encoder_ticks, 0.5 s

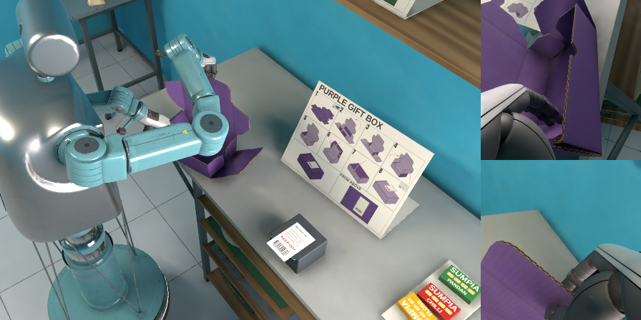R joints 87 11 -73 95 49 -88 59, 519 41 1045, 0 0 -100, 94 33 0, 0, tips 15 39 123, 19 50 124, 6 51 125. L joints 13 23 -46 131 -1 -87 20, 364 93 837, 8 15 -99, -88 48 0, 74, tips 15 -5 124, 21 -89 125, 4 -100 125. Torso joints 311. Base. Camera -55 -1107 2091, 35 57 -74, 85 -53 -1
3041,2170,1218,3134,2610,1052,2716,0,15,39,123,19,50,124,6,51,125,2201,2310,1530,3543,2041,1056,2276,74,15,-5,124,21,-89,125,4,-100,125,311,0,0,2048

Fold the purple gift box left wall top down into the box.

3035,2170,1211,3129,2606,1056,2716,1,26,68,109,20,34,116,5,38,118,2246,2409,1551,3525,2246,1185,2131,65,15,-14,124,21,-89,126,4,-99,125,311,0,0,2048
